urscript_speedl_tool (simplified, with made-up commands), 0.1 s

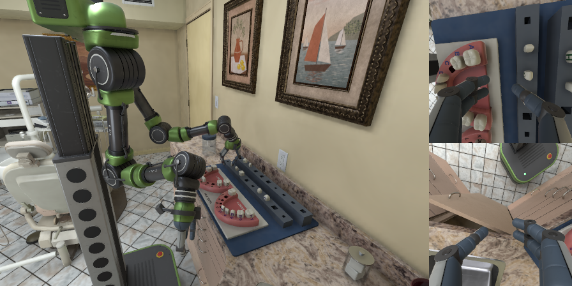R -79 503 446, 0 100 0, 12 0 99, 41, tips 0 -29 146, 12 28 146, -12 28 147. L 88 526 1023, -15 98 9, 96 13 23, 38, tips 0 28 146, 12 -27 147, -12 -27 146. Base. Camera 634, 0 37 93, 100 -1 0

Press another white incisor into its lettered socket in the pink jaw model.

right: speedl(in_tool([0.000, 0.000, 0.000, 0.00, 0.00, 0.00]), a=5)
right: rq_move(173)
right: set_thumb([0.000, 0.000, 0.000])
right: set_index([0.000, 0.000, 0.000])
right: set_middle([0.000, 0.000, 0.000])
left: speedl(in_tool([0.027, 0.107, 0.015, -0.08, -0.23, -0.02]), a=5)
left: rq_move(179)
left: set_thumb([0.000, 0.000, 0.000])
left: set_index([0.000, 0.000, 0.000])
left: set_middle([0.000, 0.000, 0.000])
set_base([0.000, 0.000, 0.00])
